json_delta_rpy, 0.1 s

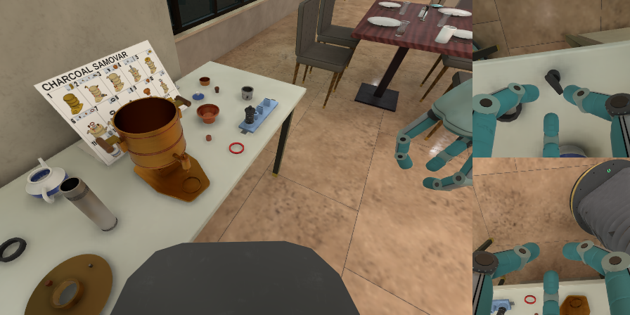R 312 -308 309, 0 0 -100, -38 92 0, 31, tips 0 -23 147, 20 11 147, -21 12 147. L 318 676 78, 0 0 -100, 18 98 0, 31, tips 0 24 146, 21 -12 146, -20 -12 146. Base. Camera 103 0 570, 67 -1 -74, -2 -100 0

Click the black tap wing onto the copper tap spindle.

{"right": {"grip": 0.22}, "left": {"position": {"x": 0.0, "y": 0.4, "z": -1.9}, "rotation": {"roll": 0.0, "pitch": -0.2, "yaw": 0.5}}}
